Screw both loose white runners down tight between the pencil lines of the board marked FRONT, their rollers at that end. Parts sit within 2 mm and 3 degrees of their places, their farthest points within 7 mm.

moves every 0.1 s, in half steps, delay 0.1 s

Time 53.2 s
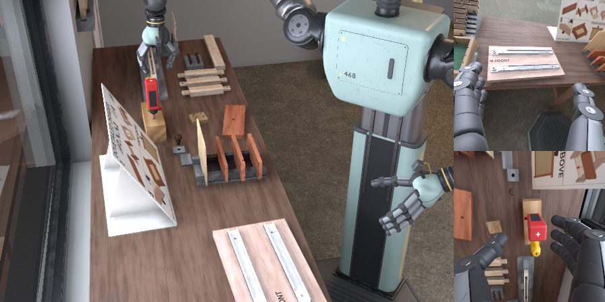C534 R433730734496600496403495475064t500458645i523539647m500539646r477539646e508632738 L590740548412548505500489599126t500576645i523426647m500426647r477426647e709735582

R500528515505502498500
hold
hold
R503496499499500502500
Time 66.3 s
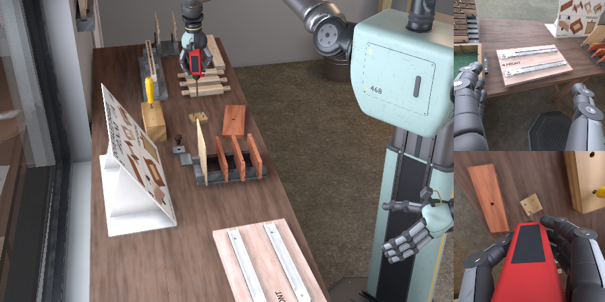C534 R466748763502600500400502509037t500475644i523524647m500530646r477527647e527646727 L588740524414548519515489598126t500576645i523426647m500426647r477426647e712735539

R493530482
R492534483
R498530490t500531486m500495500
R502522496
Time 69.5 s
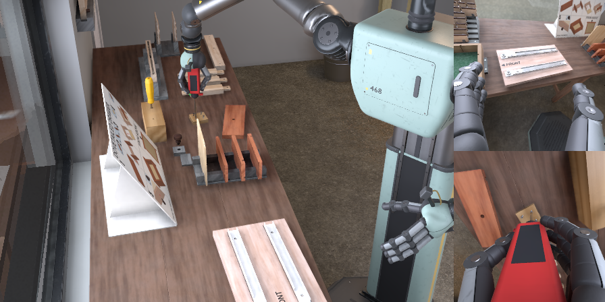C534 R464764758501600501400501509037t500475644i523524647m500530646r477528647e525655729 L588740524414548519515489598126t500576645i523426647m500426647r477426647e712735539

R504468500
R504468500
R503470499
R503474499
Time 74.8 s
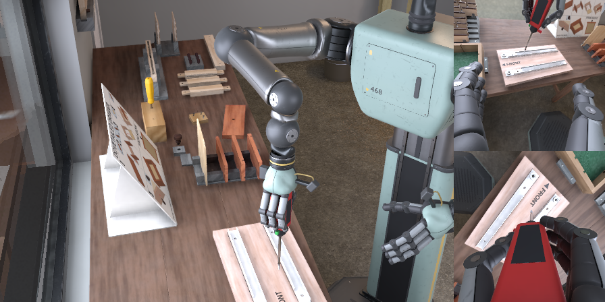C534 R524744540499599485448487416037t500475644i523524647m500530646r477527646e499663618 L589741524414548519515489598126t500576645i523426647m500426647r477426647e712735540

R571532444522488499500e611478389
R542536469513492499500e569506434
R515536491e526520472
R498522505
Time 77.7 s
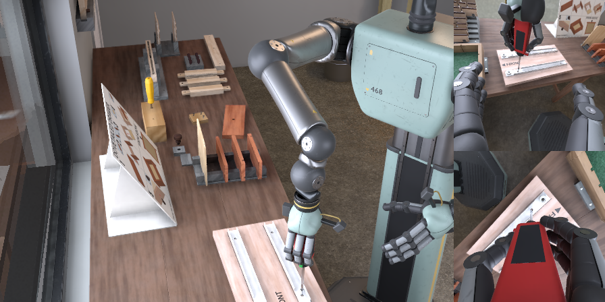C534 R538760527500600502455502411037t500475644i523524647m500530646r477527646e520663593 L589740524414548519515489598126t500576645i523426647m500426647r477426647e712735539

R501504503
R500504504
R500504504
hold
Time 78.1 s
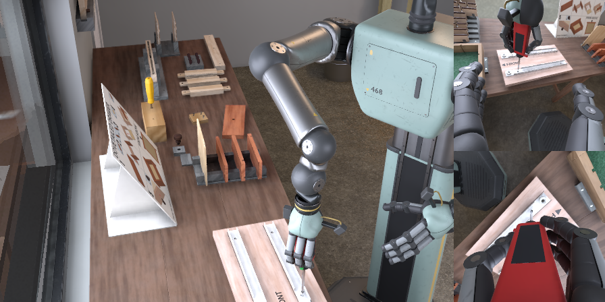C534 R538761527500600502455502411037t500475644i523524647m500530646r477527646e520664593 L589741523414548519515489598126t500576645i523426647m500426647r477426647e712735539

R498502504
R498504504
hold
hold
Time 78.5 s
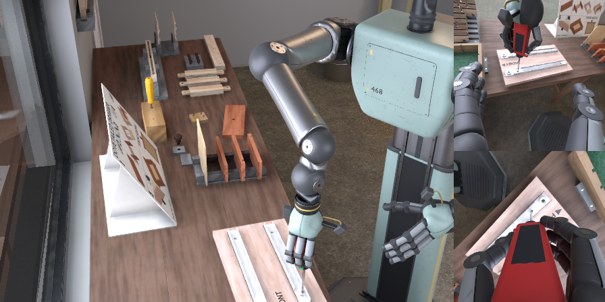C534 R538761527500600502455502411037t500475644i523524647m500530646r477527646e520664593 L589740524414547519515489598126t500576645i523426647m500426647r477426647e712735539

R500506504
hold
R500508504
R500510504
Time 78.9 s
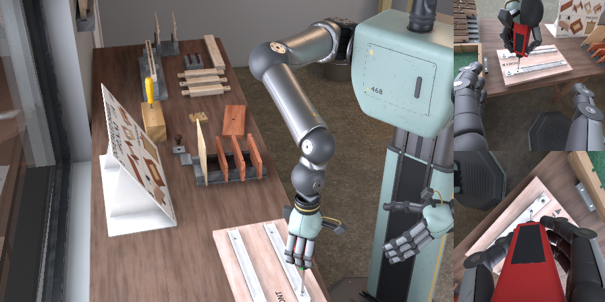C534 R538761527500600502456502410037t500475644i523524647m500530646r477527646e520664593 L589740524414547519515489598126t500576645i523426647m500426647r477426647e712735539

R500512504
hold
R500514504
hold
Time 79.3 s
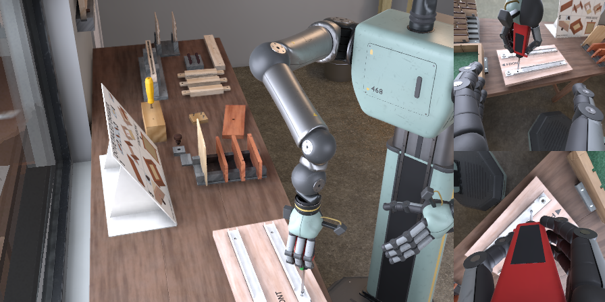C534 R538762527500600502456502410037t500475644i523524646m500530646r477527646e520664593 L589740524414547519515489598126t500576645i523426647m500426647r477426647e712735539

hold
hold
hold
hold
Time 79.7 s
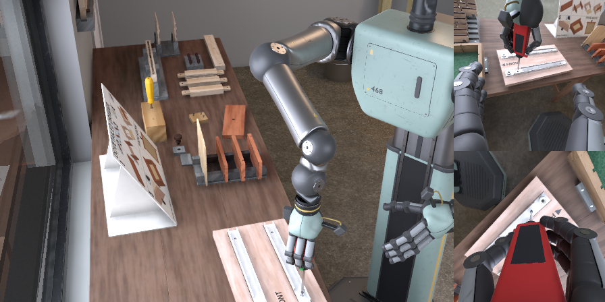C534 R538762527500600502456502410037t500475644i523524646m500530646r477527646e521664593 L589740524414547519515489598126t500576645i523426647m500426647r477426647e712735539

hold
hold
hold
hold
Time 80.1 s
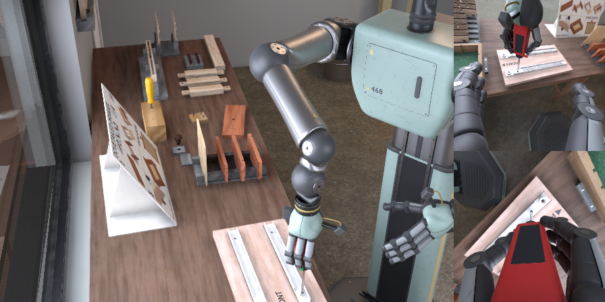C534 R538762527500600502456502410037t500475644i523524646m500530646r477527646e520664593 L589740524414547519515489598126t500576645i523426647m500426647r477426647e712735539

hold
R499510506
R499512506
hold
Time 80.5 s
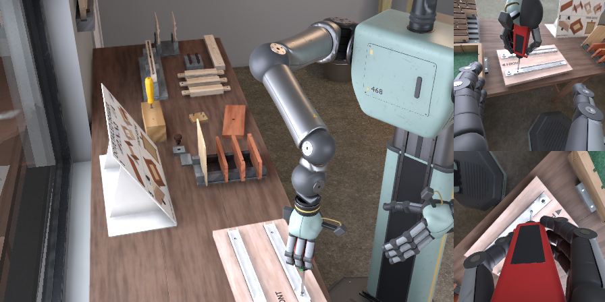C534 R538762527500600502456502410037t500475644i523524646m500530646r477527646e520664593 L589740524414547519515489598126t500576645i523426647m500426647r477426647e712735539

R500512504
R500514504
hold
hold
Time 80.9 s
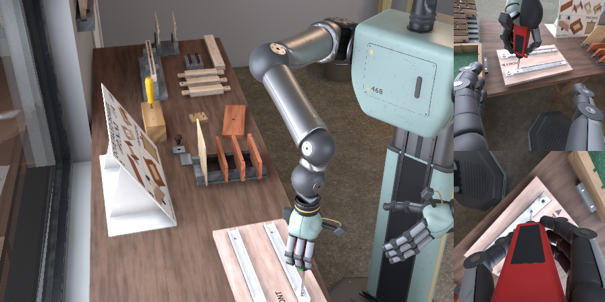C534 R538763527500600502456502410037t500475644i523524646m500530646r477527646e520665593 L589740524414547519515489598126t500576645i523426647m500426647r477426647e712735539

R500514504
R500516504
hold
hold
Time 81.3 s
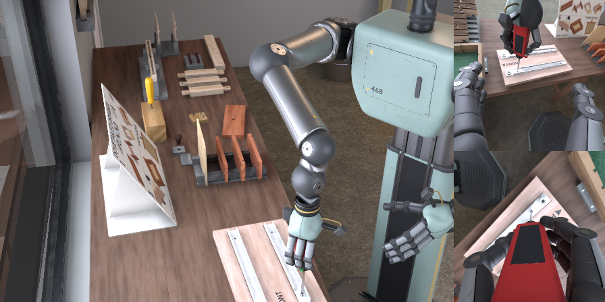C534 R538763527500600502456502410037t500475644i523524646m500530646r477527646e521665593 L589740524414547519515489598126t500576645i523426647m500426647r477426647e712735539

R499516506
hold
R500516504
R500518504
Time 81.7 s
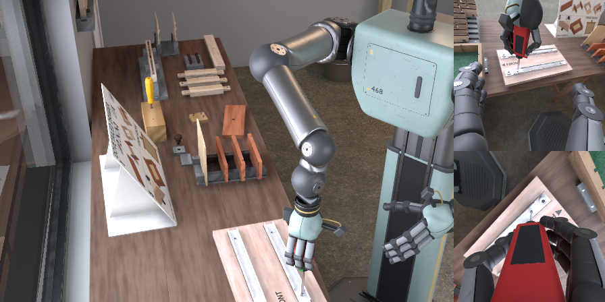C534 R538763527500600502456502410037t500475644i523524646m500530646r477527646e520665593 L589740524414547519515489598126t500576645i523426647m500426647r477426647e712735539

hold
Rt500531486i500481494m500489497r500481495
R499518506
hold
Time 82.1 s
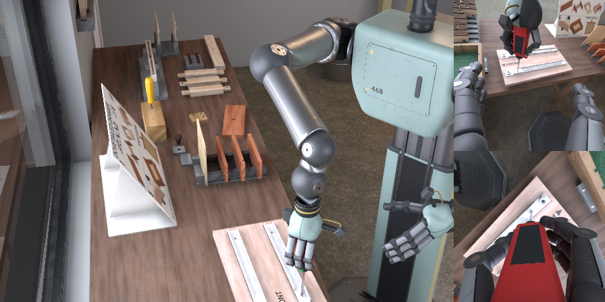C534 R538763527500600502456502410037t500475644i523524646m500529646r477527646e521665592 L589740524414547519515489598126t500576645i523426647m500426647r477426647e712735539

R500518504
R500520504
hold
hold
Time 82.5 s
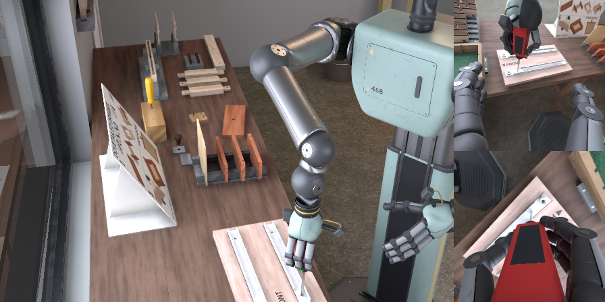C534 R538764527500600502456502410036t500475644i523524646m500529646r477527646e521665592 L589740524414547519515489598126t500576645i523426647m500426647r477426647e712735539

R499520506
hold
R499520506
R500522504
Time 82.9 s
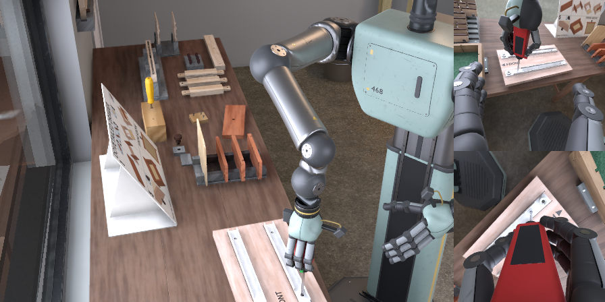C534 R538764527500600502456502410036t500475644i523524646m500529646r477527646e521666592 L589740524414547519515489598126t500576645i523426647m500426647r477426647e712735539

hold
hold
R499522506
hold
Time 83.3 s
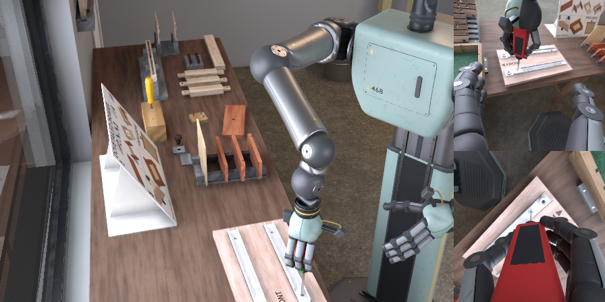C534 R538764527500600502456502410036t500475644i523524646m500529646r477527646e521666592 L589740524414547519515489598126t500576645i523426647m500426647r477426647e712735539

R499522506
R499524506
hold
R500524504
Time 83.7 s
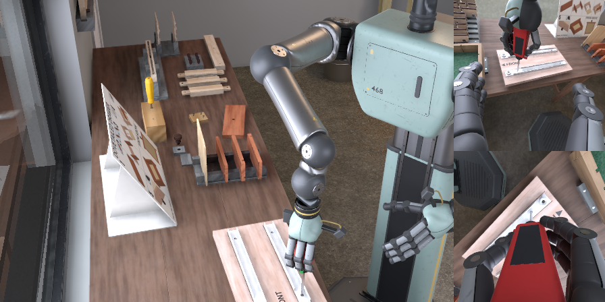C534 R538764527500600502457502410036t500475644i523524646m500529646r477527646e521666592 L589740524414547519515489598126t500576645i523426647m500426647r477426647e712735539

R500526504
hold
R501526507
hold
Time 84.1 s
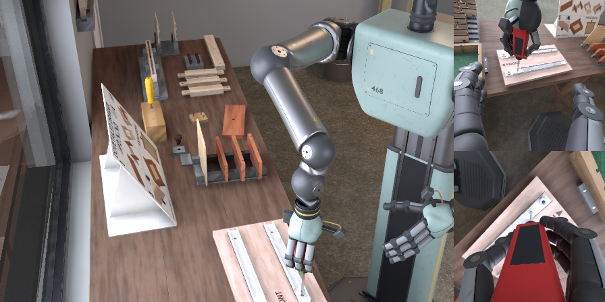C534 R538765527500600502457502410036t500475644i523524646m500529646r477527646e521666592 L589740524414547519515489598126t500576645i523426647m500426647r477426647e712735539

R499526506
R499526506
R499526506
R499528506
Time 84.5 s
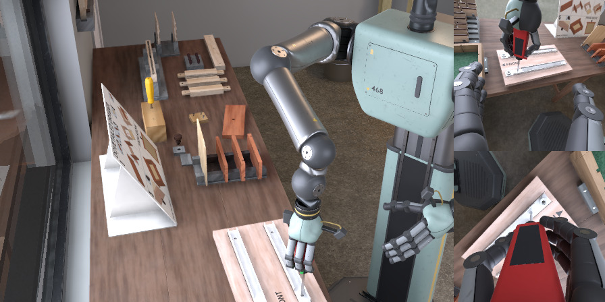C534 R538765527500600502457502410036t500475644i523524646m500529646r477528646e521666592 L589740524414547519515489598126t500576645i523426647m500426647r477426647e712735539

hold
hold
R499530506
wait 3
R499532506
hold
hold
R499510506
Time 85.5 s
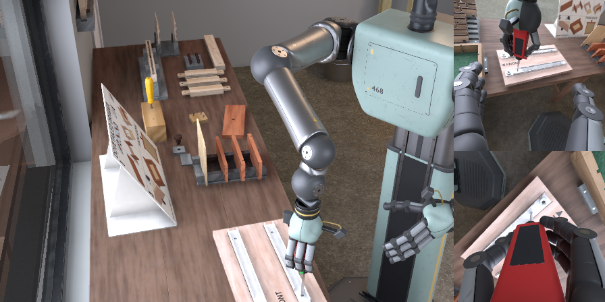C534 R538765527500600502457502410036t500475644i523524646m500529646r477527646e521667592 L589740524414547519515489598126t500576645i523426647m500426647r477426647e711735539

R499488506
R500464504e499472506
R499440508497504501500
R488428523490502502500
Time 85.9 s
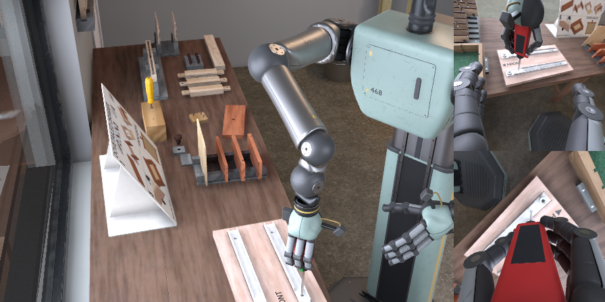C534 R538761527500600502456502410036t500475644i523524647m500529646r477528646e520664593 L588741523414548519515488598126t500576645i523426647m500426647r477426647e712735539

R471434540484502502500
R445454559476502505500
R430474574466500507500e407486625
R426484583462500507500e408498647
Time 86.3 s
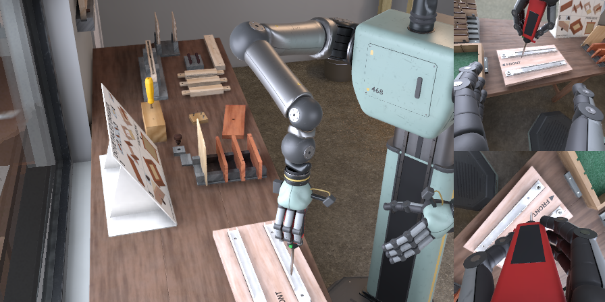C534 R530749536497599488455488411036t500475644i523524647m500529646r477528646e509656607 L589740524414547519515489598126t500576645i523426647m500426647r477426647e712735539

R428484582463500505500e425506653
R428484582463500505500e438520663
R430484583462500507500e454534672
R428484584462500507500e473542683
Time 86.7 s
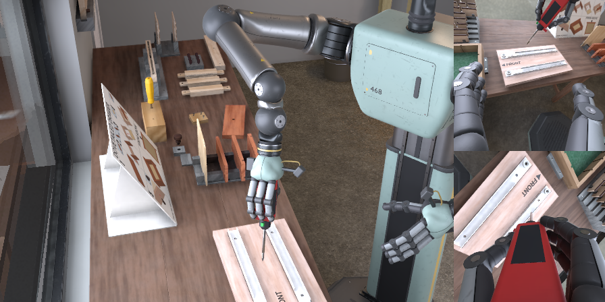C534 R514746553493591460457461419036t500475644i523524647m500529646r477527646e491657641 L589740524414547519515489598126t500576645i523426647m500426647r477426647e712735540

R426486583464500508500e494552690
R425486585464502508500e517562692
R427486586464502508500e542566690
R430484589468502508500e561560672
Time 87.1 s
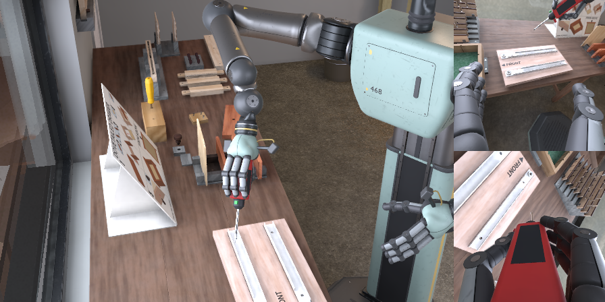C534 R499743570488577437459438433036t500475644i523524647m500529646r477527646e490668681 L589740524414548519515489598126t500576645i523426647m500426647r477426647e712735539

R433484591474502510500
R439482593479504513500
R447484595487506514500
R452484597493506516500
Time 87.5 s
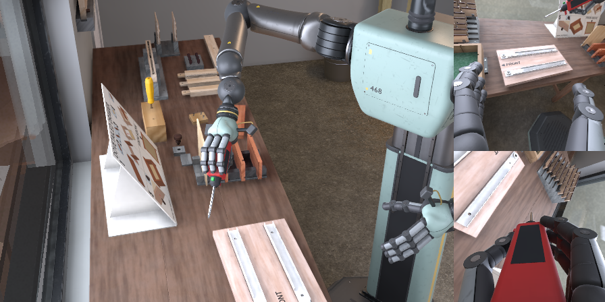C534 R485740589481563425463424446036t500475644i523524647m500529646r477527646e505679715 L589740524414548519515489598126t500576645i523426647m500426647r477426647e712735539

R457484601499508517500e589532579
R463484602505510518500e585530564
R467484604510510517500e582526552
R471484603512510516500e579518544
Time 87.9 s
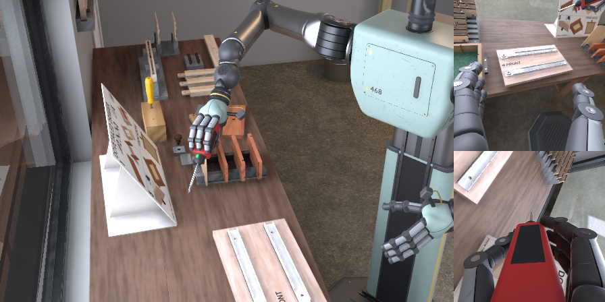C534 R475737611469560426470420448036t500475644i523524647m500529646r477527646e525686732 L589740524414548519515489598126t500576645i523426647m500426647r477426647e711735539

R472484602514512517500e577516539
R471486603513512519500
R470484603513512519500
R471484603514512517500
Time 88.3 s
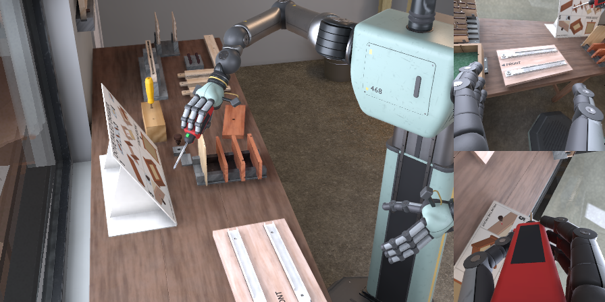C534 R468734634455561435476422443036t500475644i523524647m500529646r477527646e543690741 L589740524414548519515489598126t500576645i523426647m500426647r477426647e711735539

R471484603512512516500e569506518
R470484603512512516500e564510513
R471484603514512517500
R475488605515510515500
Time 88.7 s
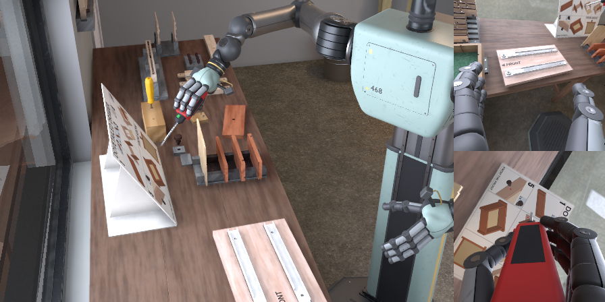C534 R461731656442560445481425437036t500475644i523524647m500529646r477527646e558691745 L589740524414548519515489598126t500576645i523426647m500426647r477426647e711735539

R480492605513510510500
R486496605514508502500e537488506
R491500608517508497500
R498506608519506491500
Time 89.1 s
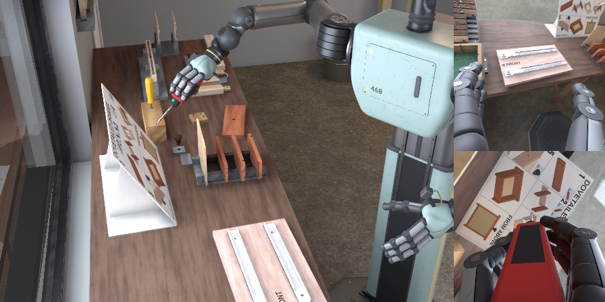C534 R457731679436563456480431431036t500475644i523524647m500529646r477527646e569689747 L589740524414548519515489598126t500576645i523426647m500426647r477426647e711735539

R503510606519504487500
R508516604518502480500
R513520604519502473500
R515524603520502470500e470448498
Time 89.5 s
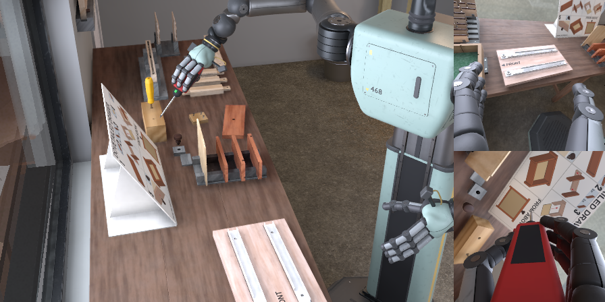C534 R458735703444575466471444423036t500475644i523524647m500529646r477527646e571681748 L589740524414548519515489598126t500576645i523426647m500426647r477426647e711735539

R517524600520502470500e463452494
R519524600520502470500e459452493
R519526600520502470500
R519526600520502470500
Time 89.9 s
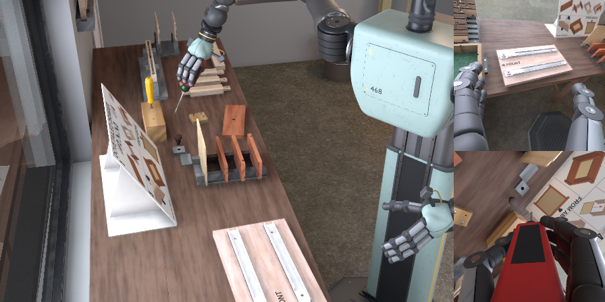C534 R462741726462590479459463416036t500475644i523524647m500529646r477527646e564670747 L589740524414548519515489598126t500576645i523426647m500426647r477426647e711735539

R517526600518502469500
R517526600518502469500
R517528600520502470500e423464470
R518532593519502471500e417472465
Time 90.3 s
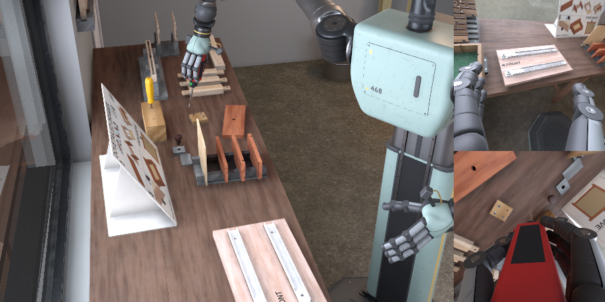C534 R466748748484598491452485413036t500475644i523524647m500529646r477527646e551661743 L589740524414548519515489598126t500576645i523426647m500426647r477426647e711735539

R516534582518502475500
R512538551512500483500
R507536518
R505522502
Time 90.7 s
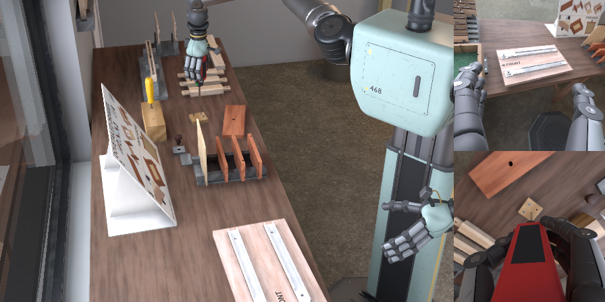C534 R469756762500600501451501413036t500475644i523524647m500529646r477527646e536659737 L588740524414548519515489598126t500576645i523426647m500426647r477426647e711735539

hold
hold
hold
hold
